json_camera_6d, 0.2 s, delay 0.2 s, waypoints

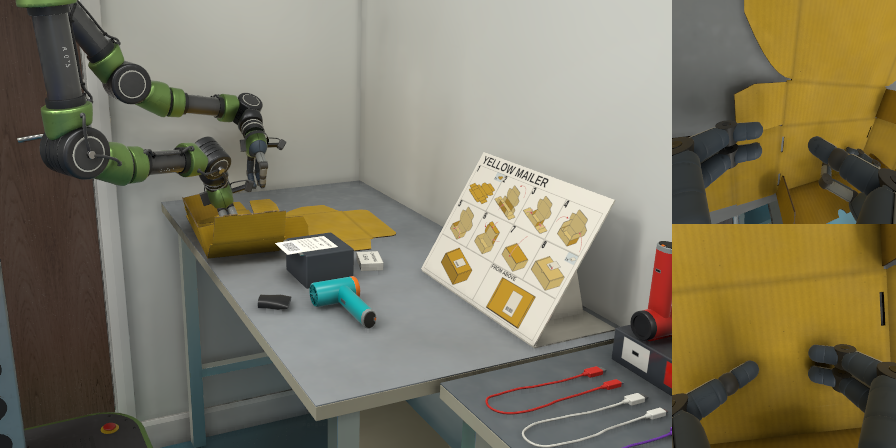R -250 32 1896, 26 90 35, 30 26 -92, 47, tips 0 -33 129, 12 32 131, -12 31 131. L -202 -97 2062, 11 99 -2, 30 -5 -95, 43, tips 0 32 130, 12 -28 130, -12 -28 130. Base. Camera 1429, 0 -95 -31
{"right": {"position": [-0.250, 0.032, 1.896], "rotation": [0.918, -0.341, 0.203, 0.302, 0.265, -0.916], "gripper": 0.047, "thumb": [0.000, -0.033, 0.129], "index": [0.012, 0.032, 0.131], "middle": [-0.012, 0.031, 0.131]}, "left": {"position": [-0.202, -0.097, 2.062], "rotation": [0.948, -0.099, 0.302, 0.298, -0.054, -0.953], "gripper": 0.043, "thumb": [0.000, 0.032, 0.130], "index": [0.012, -0.028, 0.130], "middle": [-0.012, -0.028, 0.130]}, "base": [0.000, 0.000, 0.000]}

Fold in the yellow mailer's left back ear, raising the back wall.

{"right": {"position": [-0.250, 0.041, 1.899], "rotation": [0.912, -0.349, 0.215, 0.306, 0.231, -0.924], "gripper": 0.061, "thumb": [0.000, -0.049, 0.134], "index": [0.012, 0.032, 0.131], "middle": [-0.012, 0.031, 0.131]}, "left": {"position": [-0.212, -0.058, 2.106], "rotation": [0.949, -0.092, 0.301, 0.299, -0.036, -0.954], "gripper": 0.046, "thumb": [0.000, 0.032, 0.130], "index": [0.012, -0.031, 0.131], "middle": [-0.012, -0.031, 0.131]}, "base": [0.000, 0.000, 0.001]}
